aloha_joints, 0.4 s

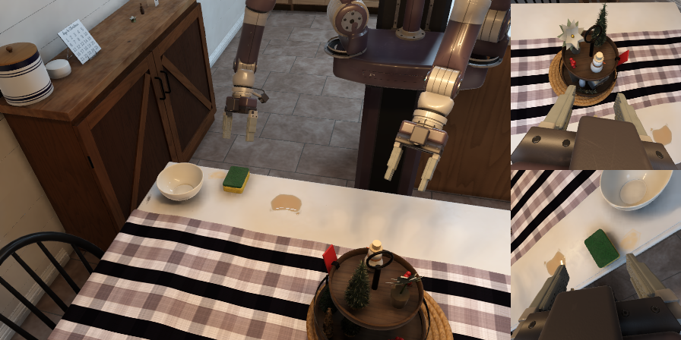R joints 69 17 73 75 87 34 -125, 305 -481 908, 60 1 -80, -36 -89 -28, 94. L joints -18 25 29 90 1 -8 -1, 590 13 1067, 66 -21 -72, -32 -95 -1, 64. Torso joints 796. Camera 1345 -63 1729, -71 -25 -65, -28 96 -7
[-0.319, 0.434, 0.509, 1.571, 0.014, -0.137, -0.021, 0.68, 1.210, 0.291, 1.269, 1.301, 1.523, 0.599, -2.173, 1.00, 0.796]

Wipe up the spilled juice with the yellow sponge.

[-0.319, 0.434, 0.509, 1.571, 0.013, -0.137, -0.020, 0.68, 1.204, 0.415, 1.428, 0.996, 1.556, 0.636, -2.616, 1.00, 0.796]
